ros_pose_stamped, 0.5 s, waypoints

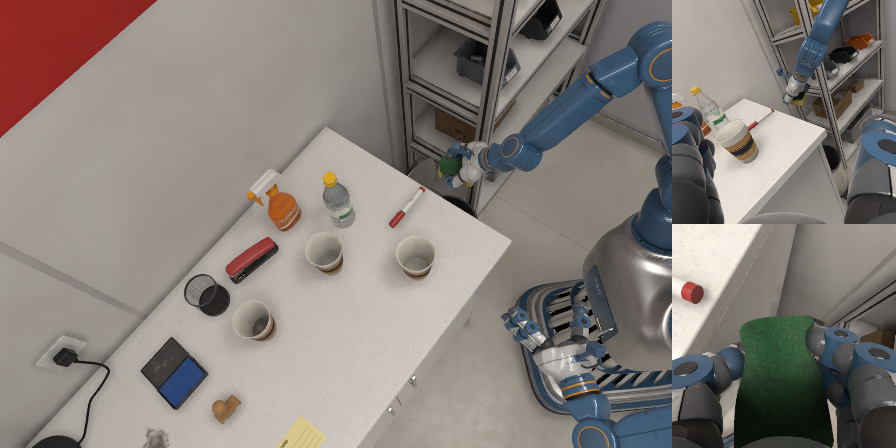R 515 -343 936, 59 -38 -71, -45 -89 11, 37, tips 0 -32 115, 15 26 117, -15 29 117. L 432 117 1129, 11 -99 -7, -94 -8 -32, 115, tips 0 72 116, 15 -71 117, -15 -71 117. Camera 685 332 2076, 12 -44 -89, -98 8 -17
right_pose: {position: {x: 0.5154, y: -0.3434, z: 0.9362}, orientation: {x: 0.905, y: -0.196, z: 0.353, w: 0.135}}
right_gripper: {position: 0.0369}
right_thumb: {thumb_x: 0.0000, thumb_y: -0.0321, thumb_z: 0.1148}
right_index: {index_x: 0.0154, index_y: 0.0259, index_z: 0.1166}
right_middle: {middle_x: -0.0153, middle_y: 0.0290, middle_z: 0.1168}
left_pose: {position: {x: 0.4315, y: 0.1169, z: 1.1287}, orientation: {x: 0.459, y: -0.569, z: 0.575, w: 0.366}}
left_gripper: {position: 0.1146}
left_thumb: {thumb_x: 0.0000, thumb_y: 0.0720, thumb_z: 0.1156}
left_index: {index_x: 0.0152, index_y: -0.0707, index_z: 0.1173}
left_middle: {middle_x: -0.0152, middle_y: -0.0707, middle_z: 0.1173}

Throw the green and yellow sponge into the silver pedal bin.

right_pose: {position: {x: 0.4951, y: -0.3908, z: 0.8208}, orientation: {x: 0.899, y: -0.233, z: 0.345, w: 0.134}}
right_gripper: {position: 0.0222}
right_thumb: {thumb_x: 0.0000, thumb_y: -0.0266, thumb_z: 0.1133}
right_index: {index_x: 0.0154, index_y: 0.0221, index_z: 0.1154}
right_middle: {middle_x: -0.0149, middle_y: 0.0236, middle_z: 0.1150}
left_pose: {position: {x: 0.4316, y: 0.1167, z: 1.1286}, orientation: {x: 0.459, y: -0.569, z: 0.575, w: 0.366}}
